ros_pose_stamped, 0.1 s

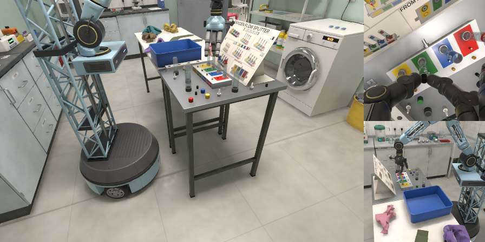R 726 40 953, -2 -7 -100, -29 -95 7, 7, tips 0 -17 175, 30 105 172, 0 14 177, -30 97 176. Base. Camera 518 -1096 1290, -1 80 -60, 100 -3 -5
pose: {position: {x: 0.7262, y: 0.0400, z: 0.9526}, orientation: {x: 0.988, y: -0.149, z: -0.005, w: 0.034}}
gripper: {position: 0.0072}
thumb: {thumb_x: 0.0000, thumb_y: -0.0167, thumb_z: 0.1755}
index: {index_x: 0.0303, index_y: 0.1052, index_z: 0.1721}
middle: {middle_x: 0.0000, middle_y: 0.0137, middle_z: 0.1774}
ring: {ring_x: -0.0303, ring_y: 0.0972, ring_z: 0.1757}
base: {forward: 0.0000, left: 0.0000, turn_left: 0.000}

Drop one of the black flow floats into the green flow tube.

pose: {position: {x: 0.7261, y: 0.0391, z: 0.9535}, orientation: {x: 0.988, y: -0.149, z: -0.005, w: 0.034}}
gripper: {position: 0.0000}
thumb: {thumb_x: 0.0000, thumb_y: -0.0137, thumb_z: 0.1745}
index: {index_x: 0.0303, index_y: 0.1062, index_z: 0.1711}
middle: {middle_x: 0.0000, middle_y: 0.0098, middle_z: 0.1764}
ring: {ring_x: -0.0303, ring_y: 0.0976, ring_z: 0.1755}
